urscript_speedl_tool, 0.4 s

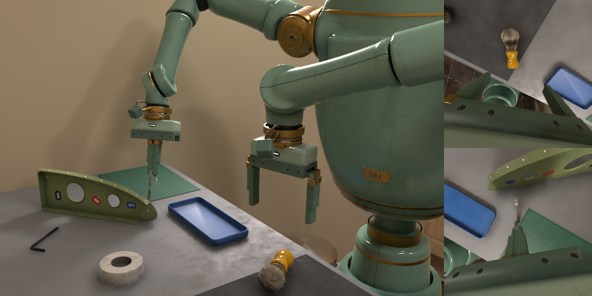R -168 386 1070, -8 95 -29, -97 0 26, 0. L 105 351 777, 0 100 0, -76 0 65, 110. Base. Camera 465, 0 30 96, 100 0 0

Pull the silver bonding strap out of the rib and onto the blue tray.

speedl(in_tool([0.002, -0.002, -0.002, 0.00, 0.00, 0.00]), a=5) # right
rq_move(255) # right
speedl(in_tool([0.000, 0.000, 0.000, 0.00, 0.00, 0.00]), a=5) # left
rq_move(0) # left
set_base([0.000, 0.000, 0.000])
